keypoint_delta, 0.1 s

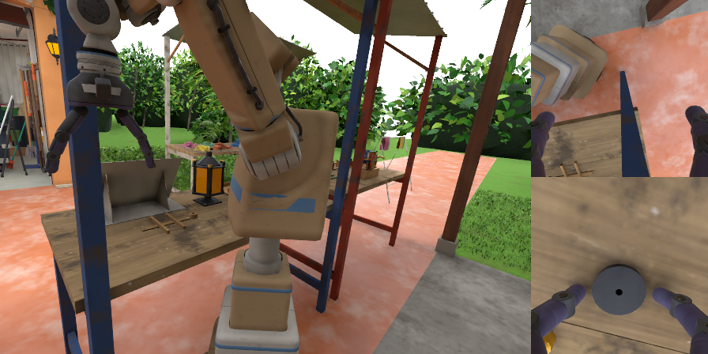R 60 496 1333, 0 100 0, -48 0 -88, 67, tips 0 -42 146, 0 41 147. L -277 108 443, 0 100 0, -81 0 -59, 126, tips 0 75 146, 0 -74 147. Base. Camera 515, 2 24 97, 100 -9 0

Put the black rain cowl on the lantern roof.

R500502500502500504498501496t500499501i500500500 L500500500500500500500500500t500500500
